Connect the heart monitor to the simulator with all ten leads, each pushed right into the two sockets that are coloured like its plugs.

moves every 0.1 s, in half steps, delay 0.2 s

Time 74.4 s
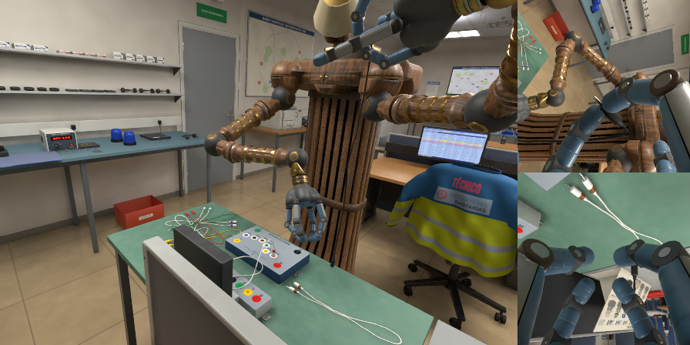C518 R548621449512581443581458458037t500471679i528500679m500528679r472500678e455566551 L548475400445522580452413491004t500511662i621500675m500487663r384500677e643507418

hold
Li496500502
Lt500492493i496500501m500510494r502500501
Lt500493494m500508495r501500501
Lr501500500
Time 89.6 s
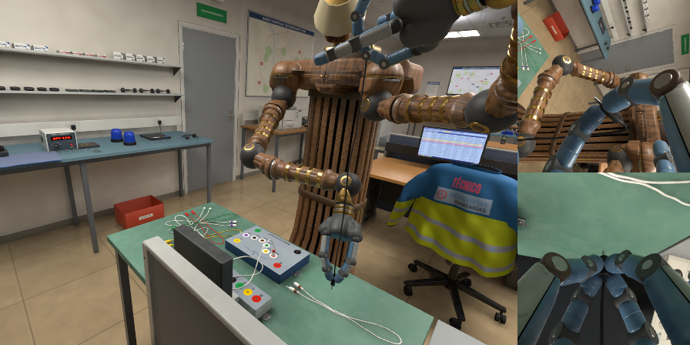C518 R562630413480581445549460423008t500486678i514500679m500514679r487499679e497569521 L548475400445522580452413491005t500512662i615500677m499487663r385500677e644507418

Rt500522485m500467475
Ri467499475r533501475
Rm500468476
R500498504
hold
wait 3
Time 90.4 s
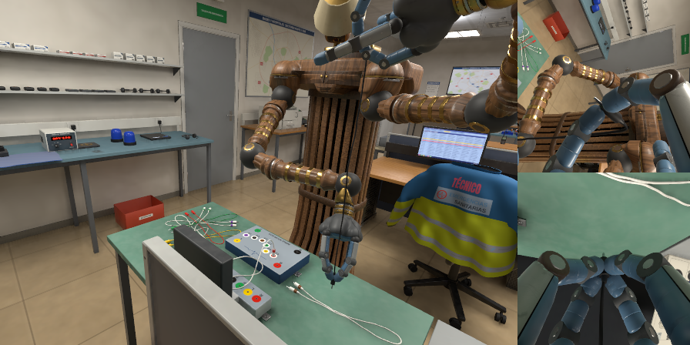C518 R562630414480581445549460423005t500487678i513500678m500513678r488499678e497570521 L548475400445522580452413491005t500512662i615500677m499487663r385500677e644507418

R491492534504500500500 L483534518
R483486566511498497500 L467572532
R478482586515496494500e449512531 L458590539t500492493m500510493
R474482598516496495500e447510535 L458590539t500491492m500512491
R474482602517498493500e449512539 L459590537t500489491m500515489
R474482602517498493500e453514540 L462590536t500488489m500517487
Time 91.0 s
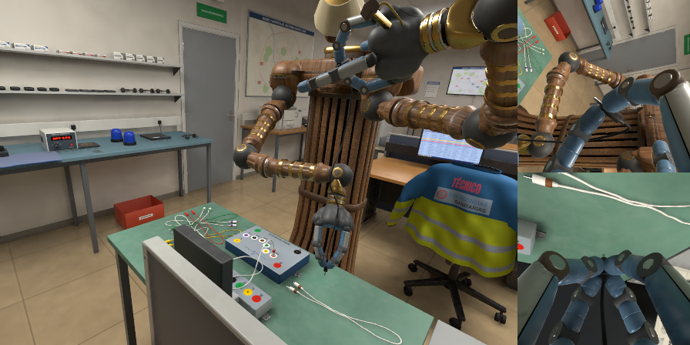C518 R558627431484586452550465421005t500487677i513500678m500512678r488499678e487573528 L540493407445521581452413491005t500512662i615500677m499487663r385500677e645521419

R474482602519496494500e456512540 L461590538t500486488m500519485
R474484602521496495500e457512541 L459590537t500485487m500521483
R473484604521496495500e461514543 L458590536
R474490602519496494500m500468477r533502476e465516544 L459590537
R475510596519498494500e469522549 L459588537
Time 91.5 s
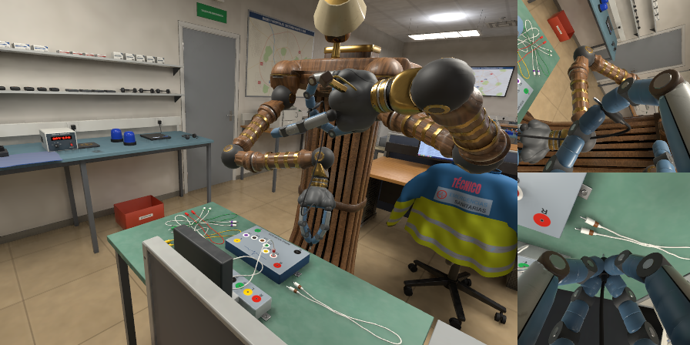C518 R551623459491594466551475418005t500487677i513500678m500512678r488499678e473577541 L529518416445521581453412491004t500511662i615500677m499487663r385500677e645538421

R477536588519498494500e476528553 L459590537
R484564562515498497500 L460590535
R491580534510498499500 L460588535t500487488m501519485e483546514
R496572516 L460590535t500485486m501521482e483542514
R499552506 L462590536
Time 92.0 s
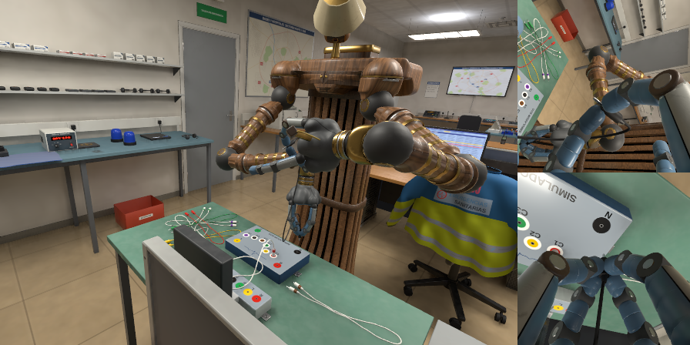C518 R546635478495597478552483416005t500487677i513500678m500512678r488499678e468585555 L517543425445521581453412490004t500511662i615500677m499487663r385500677e641552425

R500528504 L459588537
L458588539
L459588537e473542517
L460588535e473538517
L463582535e471536516
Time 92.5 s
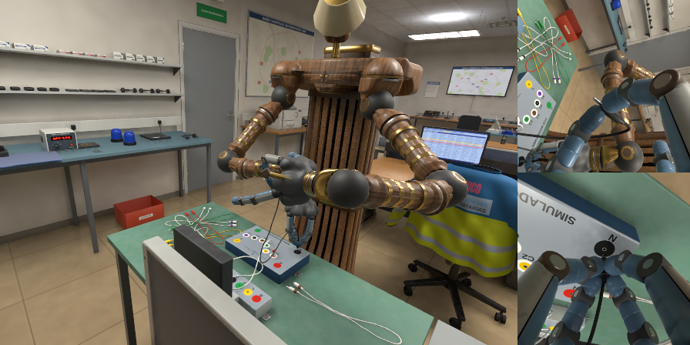C518 R546643478495598479552484416005t500487677i513500678m500512678r488499678e468587558 L506568435445521581453412490004t500511662i615500677m499487663r385500677e635566430

L468572530e474530515
L481540519
Ri467500475m500467475r533501475 L493512508
hold
Lt500489490i499500500m501517487r501500500
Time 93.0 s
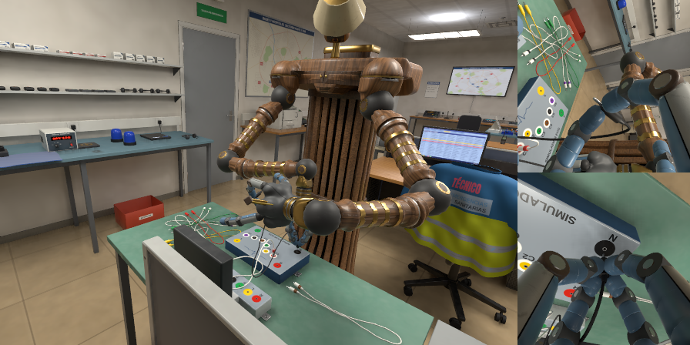C518 R546643478495598479552484416005t500487677i513500678m500512678r488499678e468587558 L499583440445521581453412490004t500511662i615500677m499487663r385500677e630572433

Lt500492493i497500501m501511492r503500501
Lt500493494i498500501m501509494r502500501
Li500500501r500501500
L499496502i501500500r499500500
hold
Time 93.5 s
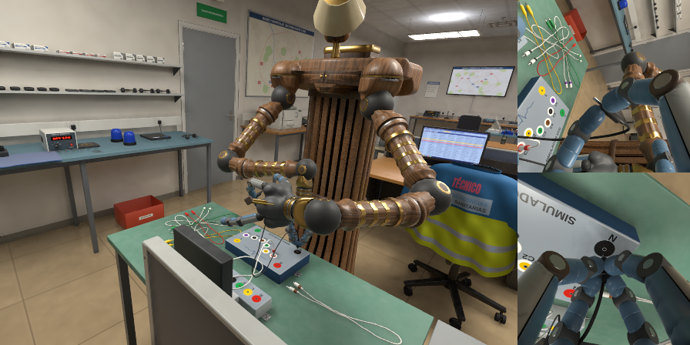C518 R546643478495598479552484416005t500487677i513501678m500512678r488499678e468587558 L499583440445522580452413491004t500511662i614500678m499487663r387500678e631572433

hold
L501498503
hold
R502502501503500499500 Li501500499r499500499
R503506499506500497500
R500510500506500497500
R499508502504500497500
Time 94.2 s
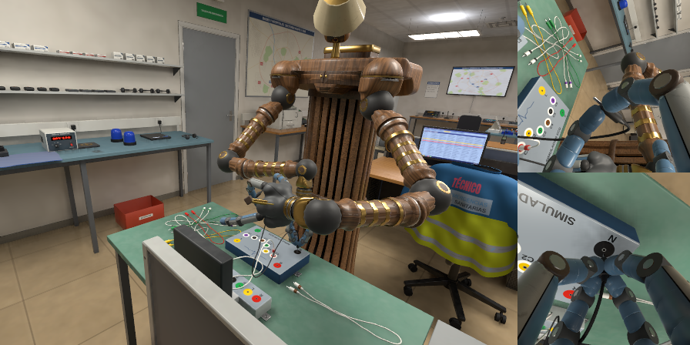C518 R546644478496598481552486416005t500487677i513501678m500512678r488499678e469587557 L499583440445522580452413491004t500511662i614500677m499487663r385500677e630572433

R501508503
R501508503
R501508503
R501512503
R499516502
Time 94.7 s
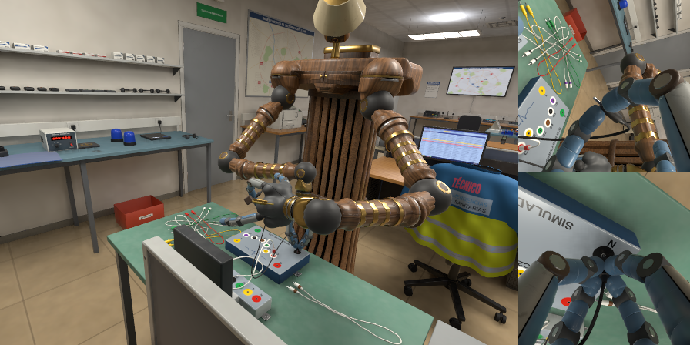C518 R546646478497598483552487416005t500487677i513501678m500512678r488499678e470588558 L499583440445522580452413491004t500511662i615500677m499487663r385500677e630572433

R500518500
R501518503
R501522503
R499518502
hold
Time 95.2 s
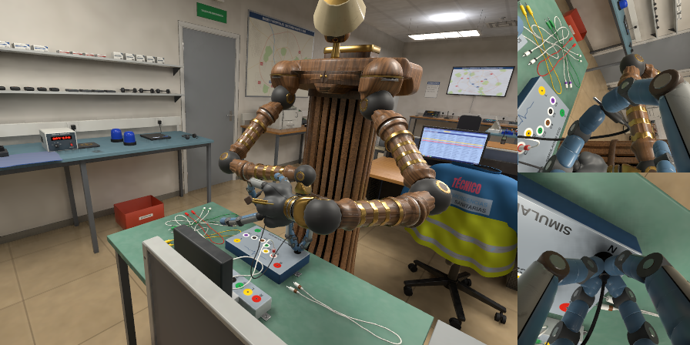C518 R546649478498598483552487416005t500488677i513501678m500512678r488499678e470589559 L499583440445522580452413491004t500511662i615500677m499487663r385500677e630572433

hold
R500514500t500511493i482500489m500482489r518501489
R500512500t500501500i499500500m500499500r501500500
R502510501t500499500i501500500m500501500r499500500
R501508503t500499500i501500500m500501500r499500500
R499504502t500498499i502500499m500502499r499500499
R499496502t500498499i502500499m500502499r498500499
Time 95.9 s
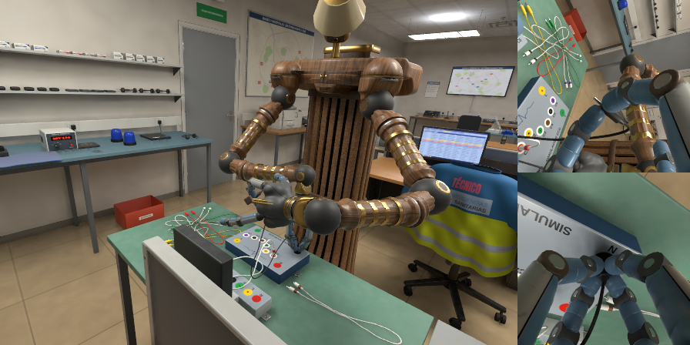C518 R546649478498598483552487416009t500486678i514501678m500514679r486499679e470589559 L499583440445522580452413491004t500511662i615500677m499487663r385500677e630572433

R499480502t500493500i507500500m500508500r492501500
R496462503t500495501i505500501m500504501r494501500e492482485
R495440502504500500500t500491501i509499501m500509501r491501501
R493424501507500499500t500488501i512499501m500512501r488500501
R488412501513500498500t500490501
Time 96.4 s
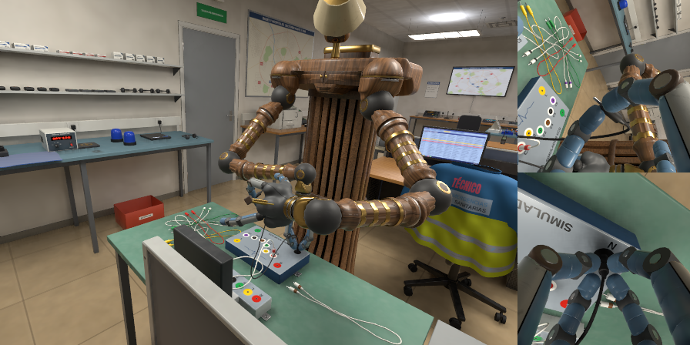C518 R546644478497599483552487416021t500479678i520501678m500520678r480500678e469586556 L500583440445522580452413491004t500511662i615500677m499487663r385500677e630572433

R482406499518500496500e494456456
R473406499520500497500e478432452
R463412501516500500500t500502500i498500500m500498500r502500500e463414455
R460438503502492508500t500504498i495500498m500494498r506500498e456416472
R460466506490484518500t500503500i498500500m500498500r502500500e462438491
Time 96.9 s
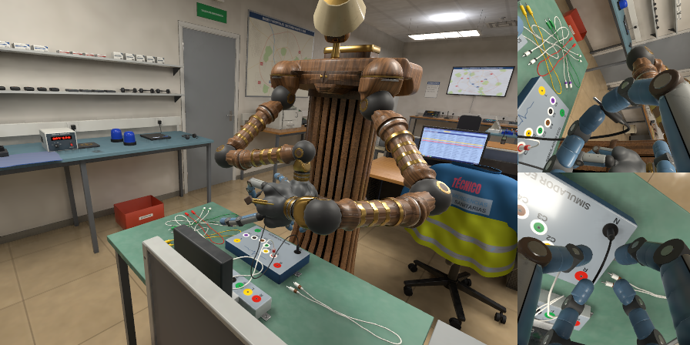C518 R541620478499600496552497415043t500468679i531500679m500531679r469500679e463572546 L500583440445521580453412491004t500511662i615500677m499487663r385500677e630572433

R461480509483482523500t500504499i495500498m500495498r505500498e470458502
R461482509482482524500t500507497i490500496m500491496r509500496e469464506
R459484508482480524500t500499501i501500501m500501501r499500501
R459484508481480522500t500497501
R459482508481480522500
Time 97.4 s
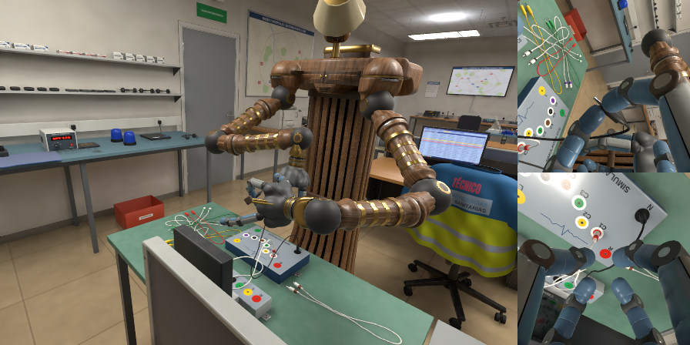C518 R529612478483597484564498423027t500476677i523500676m500523676r477500676e454559546 L500583440445522580452412491004t500511662i615500677m499487663r385500677e631572433

R459482508480482524500
R461484509480482524500
R461484509480480524500
R459484508480480524500
R458484507482482524500e468454521 L496502507
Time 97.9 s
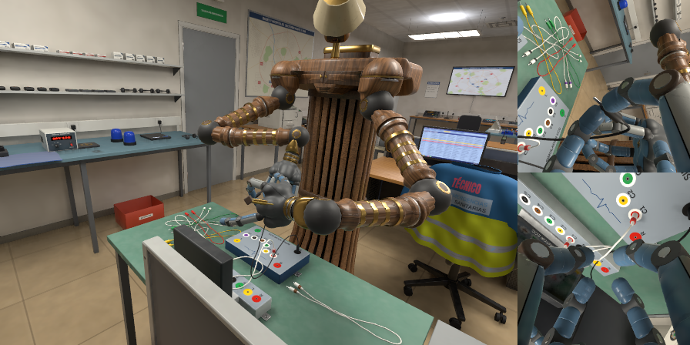C518 R518607479468587462578501437037t500471679i529500679m500528679r472500679e446549551 L499583440445522580452413491004t500511662i615500677m499487663r385500677e631572433

R459484508482482524500e468452521 L480522524
R459484508481482522500e470456527 L462544541
R459484509481482522500 L448554554
R457484508480480524500 L441554559
R459484508480480524500 L443542560t500491492m501511492e456520515
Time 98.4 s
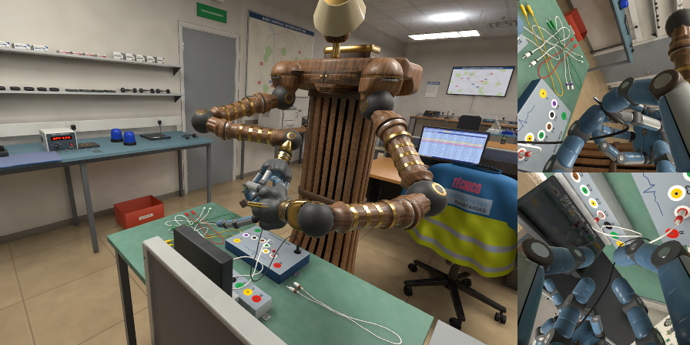C518 R506603479460570441587509451037t500471679i529500679m500528679r472500679e437537558 L494589445445521581453412491004t500511662i615500677m499487663r385500677e625576435

R459484508480482524500 L447526556t500490491m501513490e460512510
R460484506481482522500 L468510535t500489490m501516488e475506505
R459482505481480522500 Lt500487488m501518486e490502501
R461482501480480524500r497502501 L500500504t500486487m501520484
R464482499480482524500 Lt500489490i499500501m501515489r502500501
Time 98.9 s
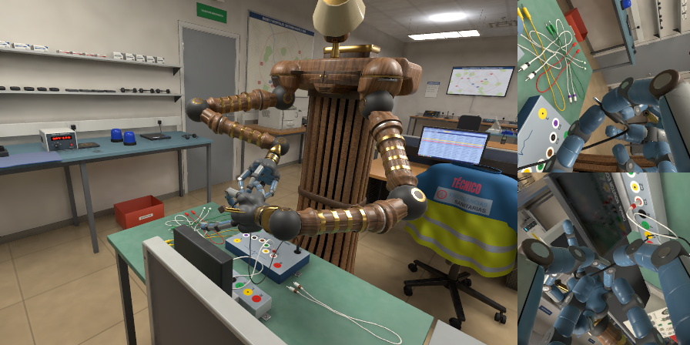C518 R494598480459549423591521465037t500471679i529500679m500528679r473499679e431526567 L481598457445521581452413491004t500511662i615500677m499487663r383500676e618580438

R475482491482482520500 Lt500492493i497500501m501510493r504500502
R487484486486484517500 Lt500493493i498500501m501509494r502500501
R496490491492490511500 Li500501500
Li502500499r499500500
R502498501
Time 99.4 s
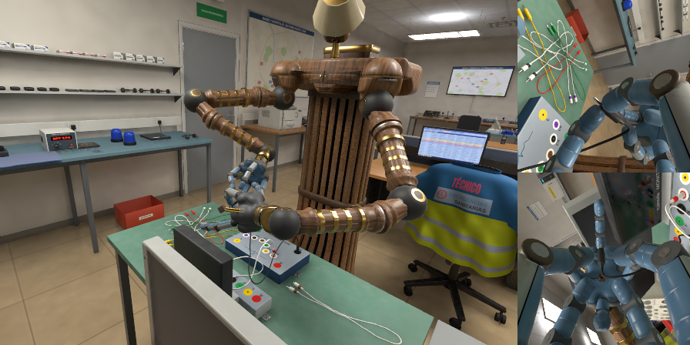C518 R488593477466529411591534476037t500471679i529500679m500528679r471500679e429519571 L481598457445522580452413491004t500511662i613500678m499487663r387500678e618580438

hold
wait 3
R500500500
hold
hold
hold
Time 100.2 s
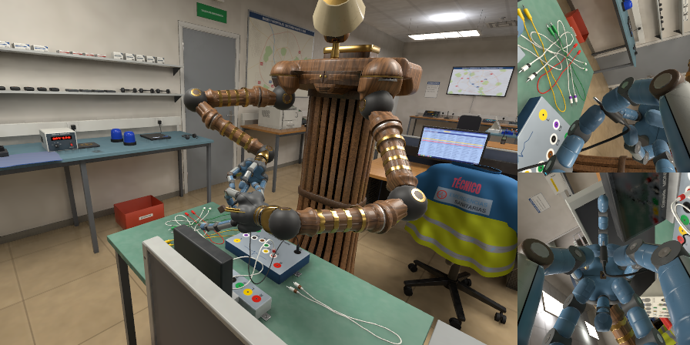C518 R488593476466528410591534476037t500471679i529500679m500528679r471500679e429519571 L481598457445522580452413491004t500512662i615500677m500487663r385500678e618580438

R512494491497498501500e506498485
R521492477495496502500e508502477
R524492465493494501500e512506474
R519496460494492499500e509500480
R500504462e503496490
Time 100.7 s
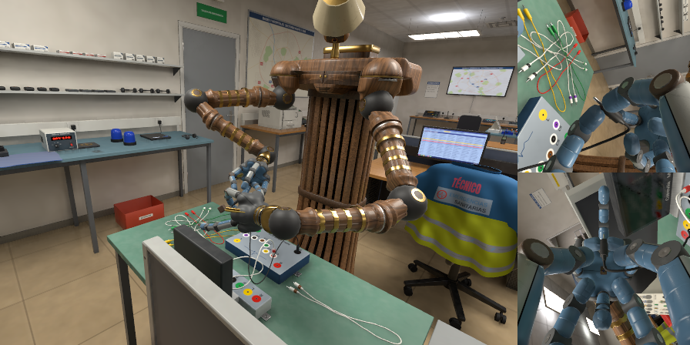C518 R491591471469525408591534478037t500471679i529500679m500528679r471500679e430520567 L481598457445522580452413491004t500512662i615500677m500487663r385500678e618580438

R481512464497496501500e500498500
R474516472e499496502
R475514479t500502500i497500500m500497500r503500500
R480510487t500504500i495500500m500495500r506500500
R486508492t500504500i495500500m500495500
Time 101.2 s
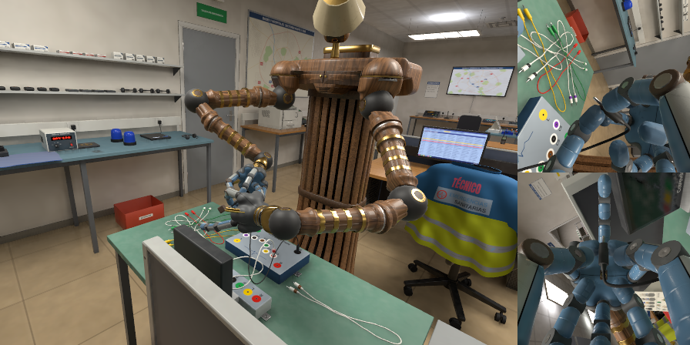C518 R487594462471523407592533480037t500472679i528500679m500528679r471500679e431519565 L481598457445522580452413491004t500512662i615500677m500487663r385500678e618580438

Rt500504501i495500500m500494500r506500500
R499500502t500504501i495500500m500494500r506500500
Rt500505500i494500500m500494500r506500500
Rt500506499i494500499m500494499r506500499
Rt500506499i493500499m500494499r507500499
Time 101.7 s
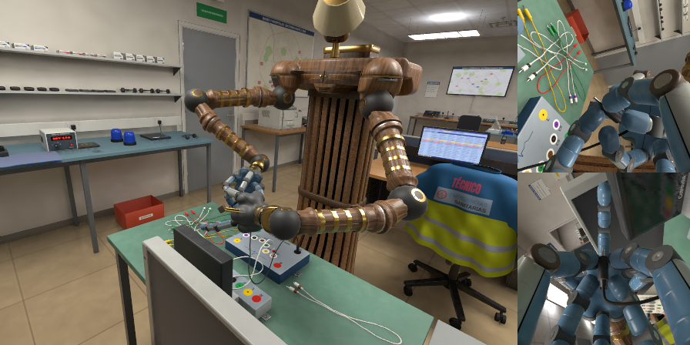C518 R485596460472523407592533480022t500478679i522500680m500520679r480500680e431520566 L481598457445522580452413491004t500512662i615500677m500487663r385500678e618580438

Rt500505500i492500499m500494500r506500500 Lt500492493i501500500m501509494r499500499
Rt500504500m500495500r501500499 Lt500490492m501512492
Rt500499500i490501498m500500499r500500499 Lt500489490m501514489
Rt500499499i489501497m500501499 Lt500487489m501516487
Ri488501497 Lt500486488m501518486
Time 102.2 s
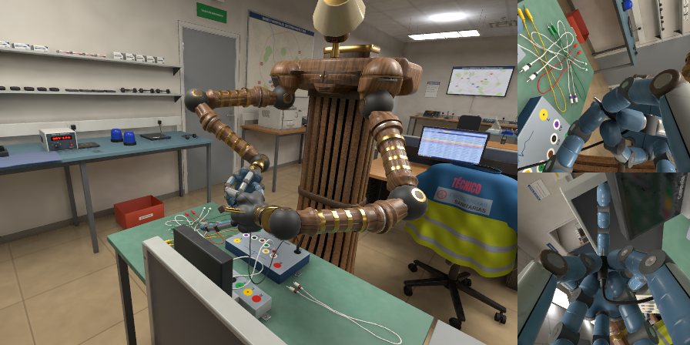C518 R485596460471523407592533480012t500483680i520499682m500515680r483500680e431519566 L481598457445522580452413491004t500512662i616500677m500488663r385500677e618580438

Ri488501497 Lt500485486m501520483
Ri491500496m500499499r504500498
Rt500509495i479500487m500486492r517500491
Rt500518490i467501477m500473483r530500481
Rt500523485i458501468m500466475r538500473
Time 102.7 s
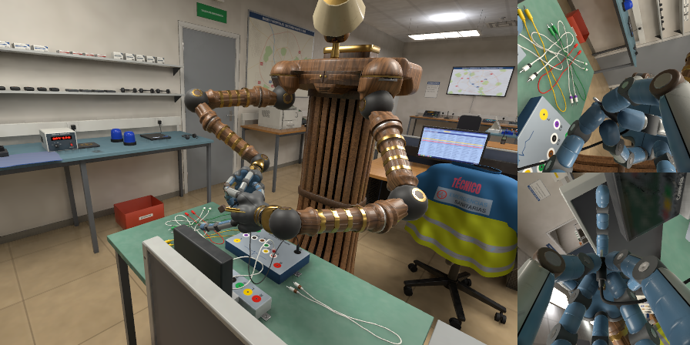C518 R485596461471524407592533480011t500484678i516499682m500515678r482500680e431519566 L481598456444522580452413491004t500512661i616500677m500488663r385500677e618579438

Rt500519487i460503469m499468476
Rm498469477
Rr535501475
R503494499i467506476m497469477
Rm496469477
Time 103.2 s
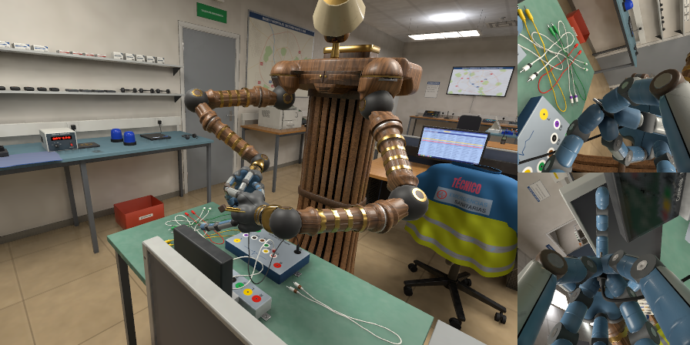C518 R485596461471524407592534480005t500488676i510496678m502512677r484500679e431519566 L482597456444522580452413491005t500511661i616500677m501487663r385500677e619579438

hold
Lt500485487m499521483
Ri467507475m495468476
hold
hold
Ri468508476m494468476r535500474 Lt500492493m499512491
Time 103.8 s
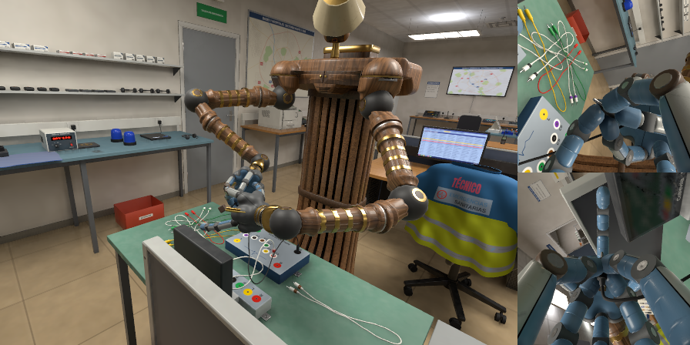C518 R485596461471524407592534480005t500488676i511496679m502512677r485500679e431519566 L482597456444522580452413491004t500511661i616500677m501487663r385500677e619579438

Lt500499499m500501499
Lt500501500m500499500
Lt500501500m500498500
Rt500518488i468508477m493468475 Lt500502500m500497501
Lt500503500m500496501
L499500506t500509501i512500494m500490502r487500494
Lt500510502i517500491m500488503r479500489
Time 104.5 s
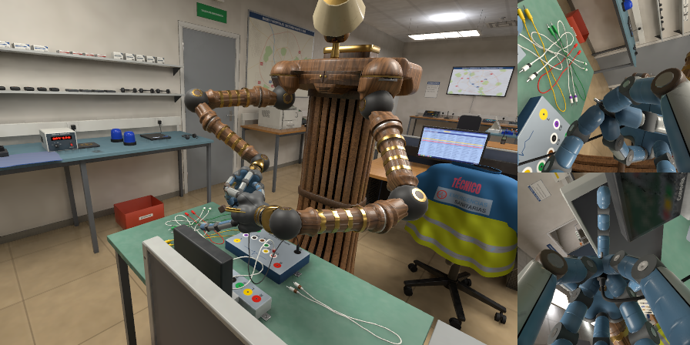C518 R485596460471524407592534480005t500488676i511497679m502512677r485499679e431519566 L482598456444522580452413491007t500514661i616500677m500487661r385500677e618579438

Ri469508478m493467475r536500473 Li517500490m500487504r483500490
Lt500502501i516500489m500489504r484500489
Rt500514492i477508485m492473481r530500480 Li514500489m500499501r488500490
Rt500511493i481509488m492477484r526500483 Lt500498500i511500491m500503499r490500492
Rm492475483r527500482 Li507500494r494500495
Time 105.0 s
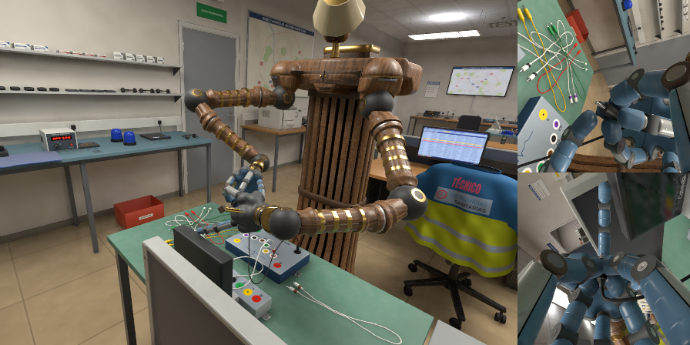C518 R485596460471523407592533480005t500488676i510498679m501512677r484499679e431519566 L481598457445522580452413491030t500523663i636500665m500474664r363500665e618580438

Ri481508488r528501481 L502498501m500503499
L503498499
L507496495m500501500
L512494486
Ri482507489m493474482r529502480 L521490473
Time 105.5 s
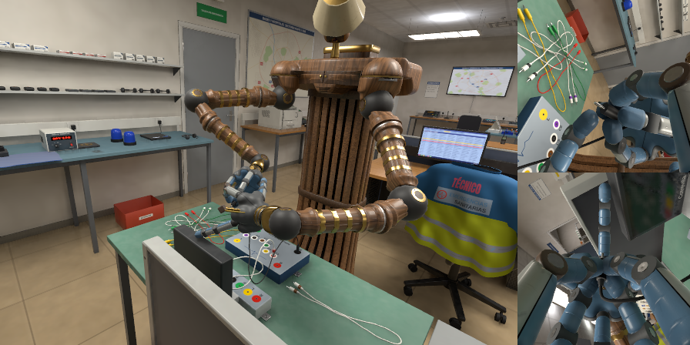C518 R485596460472523407592533480005t500488676i510499679m499513677r484498679e431519566 L482598456445522580452413491024t500522663i645500658m500478663r354500658e619580438

L529488463
L532486458
Ri483506490r530503480 L531486460495504502500e501474482
L527490467486512501500
L528498474478518502500i501500500
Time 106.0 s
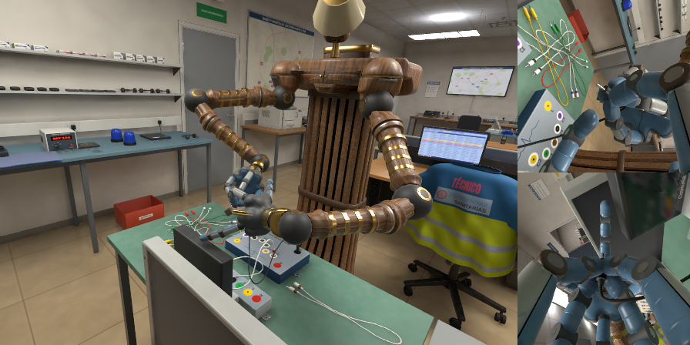C518 R485596460472523407592533480005t500488676i510499679m499512677r484498679e431519566 L488595447444522580453412491024t500522663i645500658m500478663r354500658e622576436

L531506480474522502500
Ri485506491m493473481r530503479 L535514485471522503500
L537520490470522502500
L540524494470524500500
Rr531504479 L538524498470524500500
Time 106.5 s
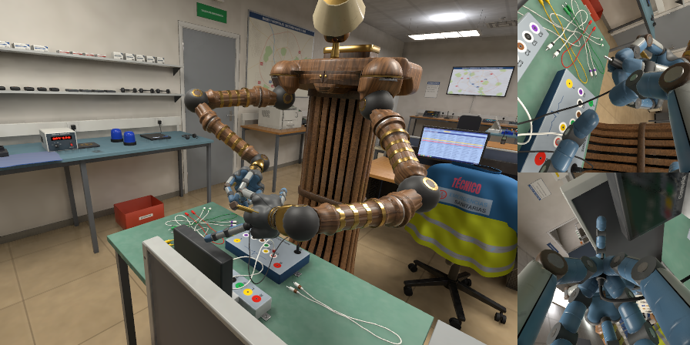C518 R485596460472523407592533480005t500487676i510499679m499512677r484498679e431519566 L497598440458538582456412518024t500522663i646500657m500478663r354500658e621567430

L536526501470522502500e500470484
L536528501471522503500e501472485
Rt499511493i486506492m493473480r531504478 L536526501472524501500
L535526503470524500500
R502502501502504496500 L535526503470522502500
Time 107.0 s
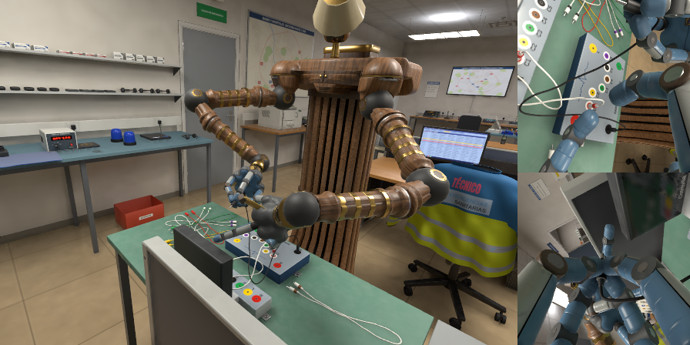C518 R486596460472523407592533480005t500488676i510499679m499513677r484499679e431519566 L508606439474560576465421550024t500522663i646500657m500478663r354500658e623560426

R506508494504510488500 L535528503471522503500
R508514486508516481500 L535528503471524503500
R509518480511520476500 L535528503470524500500
R510518478512522474500t499514491i484505490m493469476r535505474e516528475 L538528502470522500500
R510518478512522474500t499516489i480505487m493466473r538505471e516526475 L537528504471522503500
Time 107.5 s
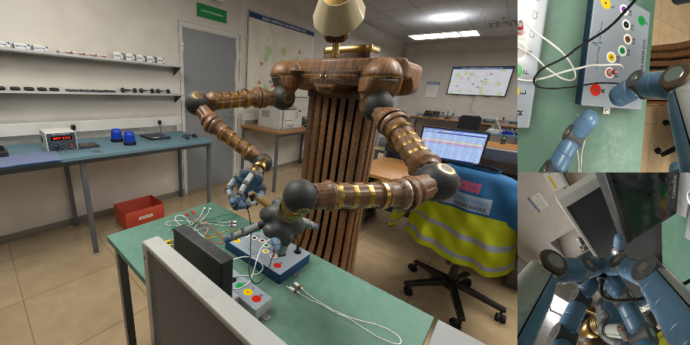C518 R486598458466530411593525473005t500487676i510499679m499512677r484499679e432525563 L518615439487578561481438576024t500522663i646500657m500478663r354500658e628556425

R510520478512522474500t499518488i477505485m494464470r540505469e518530476 L535528503471522503500
R507520479512522474500t499518488m493465472r537505472e516530479 L534528505470522502500e515480494
R505520478510524473500t499518488i478505486m493466473r537505471e517530482 L531532506470522502500e515482494
R505518478511524472500t499517488 L529536505472522501500e511488497
R505520478513522473500 L525538504472522501500
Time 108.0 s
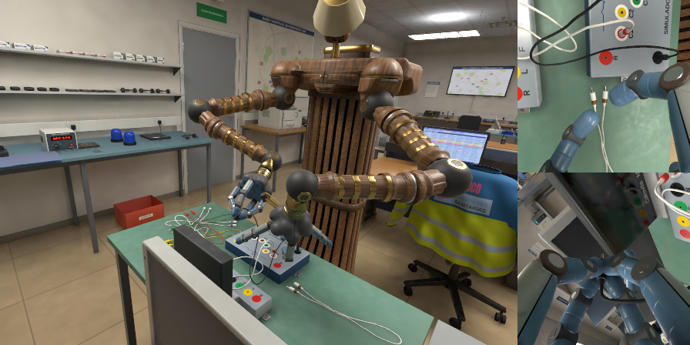C518 R488605451458549423589506455005t500488676i510498679m499512677r484499679e437533557 L528624438496592539500461592024t500522663i646500657m500478663r354500658e635552424

R503520477512522474500 L522540505471522503500
R503522479512522474500 L518542505471522503500
R503522479512522474500t499517488i479505487r538505471 L513544505471522503500
R500522479510522473500t499517488i480505487m493465472 L511550506474520502500e491500500
R499524481510522473500t499517488 L506560506479516500500
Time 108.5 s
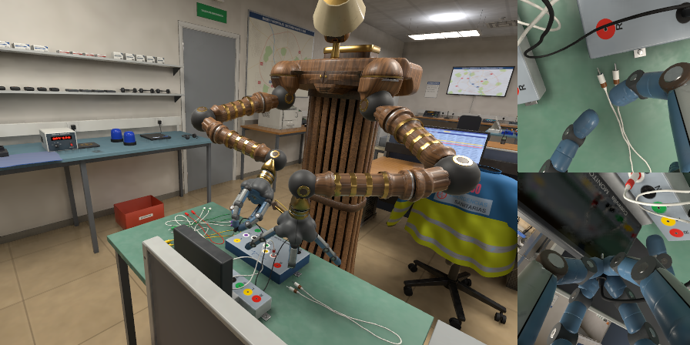C518 R489612445458567439577491437005t500488676i510499679m500512677r484499679e442541552 L534636438500599514520487597024t500522663i646500657m500478663r354500658e638552424

R496524482512522474500t499517488 L504566505486510501500
R496526482513522473500t499517488i480505488 L503566504
R496524482510522473500t499517488i481505488r538506471e516520488 L501550503
R495526484510522473500t499517488 L499522502
R492526486510522473500t499517489 L500504504
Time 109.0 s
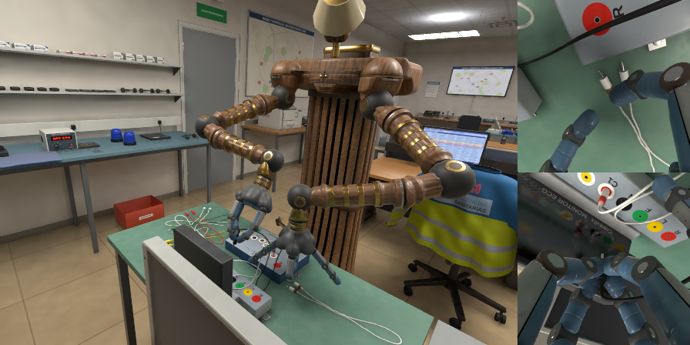C518 R489620439465583456558482420005t500488676i510499679m500512677r484499679e447548549 L536653437500600500530500595024t500522663i646500657m500478663r354500658e636557426

R492528489510522473500t499517489
R492530489512522474500t498517489i481505489
R491532491512522474500t498517489
R490534493509520475500t498517488i482505489m492465471
R491540495507516479500t500518487i465501472m500469477r535501475e517522493
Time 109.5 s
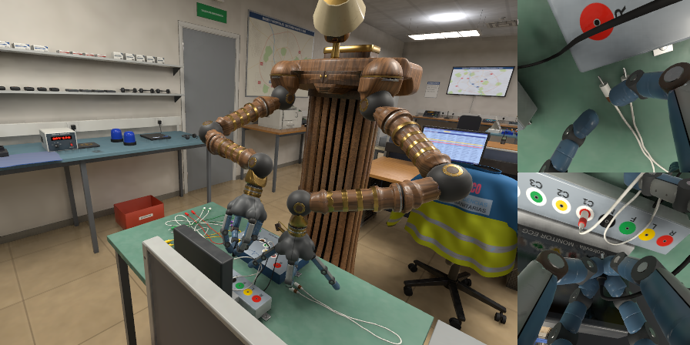C518 R488629436480594472534480408005t500488676i510499679m500512677r484499679e452555546 L536655438499600500530500595024t500522663i646500657m500478663r354500658e636558426

R495546497505512487500t500514491i471501479m500474483r529501481e517520493
R497548501t500513492i473501480m500476484r528501482e516522495
R499540502t500515490i470502477m499473481r531501479
R499516502t500518488i467502474m499470478r534501476
Rt500517488i467502475m499470479r533501477
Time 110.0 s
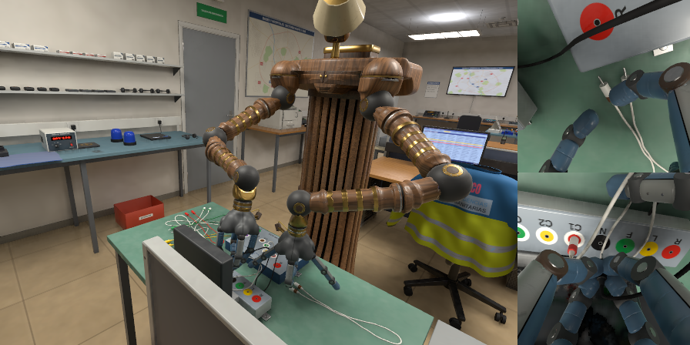C518 R486642434489597479521482404005t500488676i510498679m501512677r484499679e455560546 L536655438499600500530500595024t500522663i646500657m500478663r354500658e636558426

R500498504t500512493i475502483m499478486r526501484
hold
hold
Ri474502482
hold
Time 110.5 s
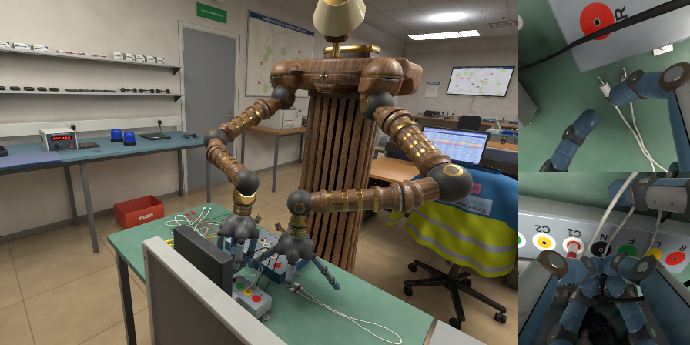C518 R486643434489597479521481404005t500488676i510498679m501513677r484499679e455561546 L536655438499600500530500595024t500522663i646500657m500478663r354500658e636558426

hold
R501504503500502504500 L501514503498504499500e488500498
R502510501498502508500 L501532503498508499500
R502510501498502508500 L501540503498508499500
R504504502 L501538503
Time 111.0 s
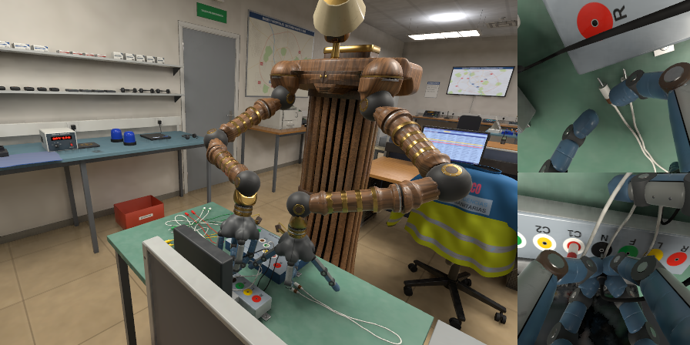C518 R486644434486597478521481404005t500488676i510498679m501513677r484499679e456561545 L536659438500600500533500594024t500522663i646500657m500478663r354500658e635558426

R509500496 L501530503500502500500
R516498488 L500520504t500497500m500503500
R518498484 Lt500495500m500505500
R518498483
R518498483 Lt500495500m500505500
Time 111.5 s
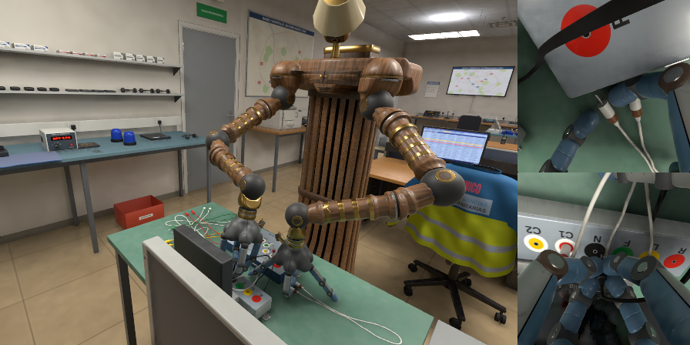C518 R489645432484596478520482404005t500488676i510498679m501513677r484499679e459561542 L536666438500600500535500594019t500519663i646500657m500480663r354500658e634562428

R518498484 Lt500495500m500505500
R518498484 Lt500495500m500505500
R518498484e519492478 Lt500495500m500505500
R511498492 Lt500497498i499500501m500506496r501500501
R503496499 Lt500491493i496500503m500516488r505500504
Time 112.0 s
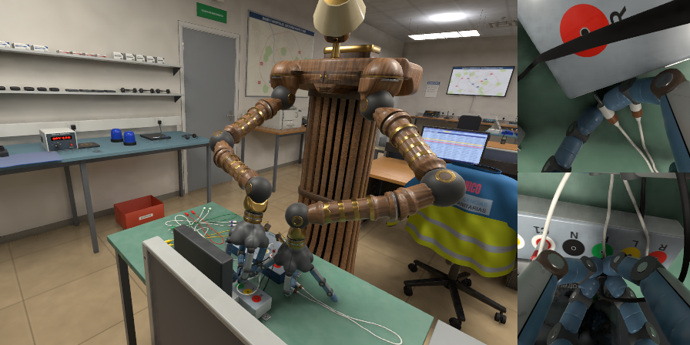C518 R494645426485596478520482404005t500488676i510498679m501513677r484499679e464560537 L536666438500600500535500594008t500513663i646500657m500485664r354500658e634562428

Lt500485488i492500507m500524480r507500506
R497496505 Lt500484487m500525479r508500506
R487492516 Li492500506m501523480r508500506
R476488528 Li492500506r508500506
R469490536 Li492500506r508500505
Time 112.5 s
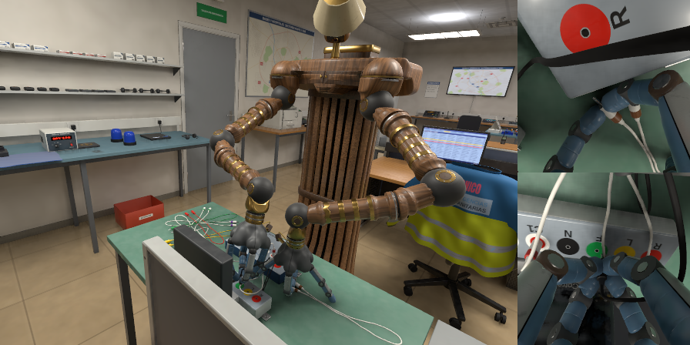C518 R493644427484596478520481404005t500488676i510498679m501513677r484499679e463560537 L536666438500600500535500594003t500511662i639500664m498488662r363500665e634562428

R469494536 Li492500506r508500505
R479498527 Li492500505r508500505
R489500517 Li494500504r508500505
R495500509 L502502501
Li492500505r508500505
